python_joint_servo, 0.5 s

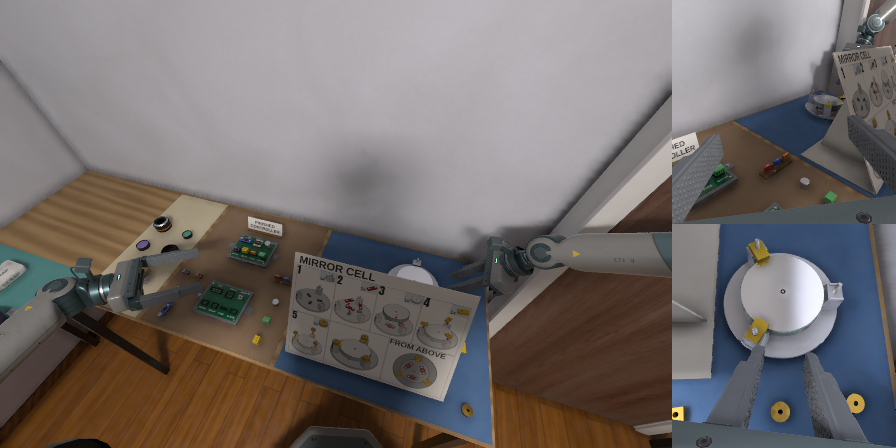R joints 85 58 -129 98 -72 22 -46, 564 -315 863, 19 46 -86, 92 -39 0, 40. L joints -9 55 -5 89 -39 61 -87, 503 378 972, 43 -89 -16, -86 -46 22, 128. Torso joints 845. Base. Camera 133 4 1569, 67 3 -74, 5 -100 0
right.servo_j([1.488, 1.007, -2.259, 1.717, -1.256, 0.379, -0.806])
right.gripper.move(0.040)
left.servo_j([-0.151, 0.962, -0.083, 1.547, -0.672, 1.069, -1.525])
left.gripper.move(0.128)
torso.move(0.845)
base.move(0.000, 0.000, 0.000)

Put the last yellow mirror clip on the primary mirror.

right.servo_j([1.293, 1.174, -2.113, 1.793, -1.222, 0.492, -1.221])
left.servo_j([-0.150, 0.962, -0.084, 1.546, -0.672, 1.070, -1.525])
